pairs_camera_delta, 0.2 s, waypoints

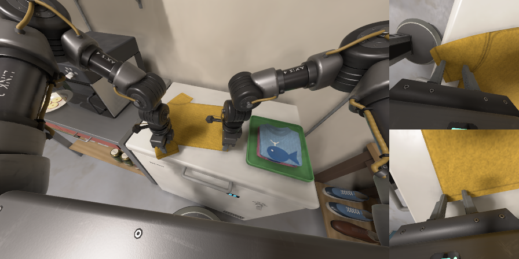R 136 66 585, 0 61 79, 16 -78 61, 36. L -127 74 578, 0 62 79, 16 -78 61, 40. Base. Camera 523, 0 -61 -79

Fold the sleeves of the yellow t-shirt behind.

R: position x=-1 y=+1 z=+1 | L: position x=+0 y=+2 z=+1 | base forward=+0 left=+0 turn_left=+0.0
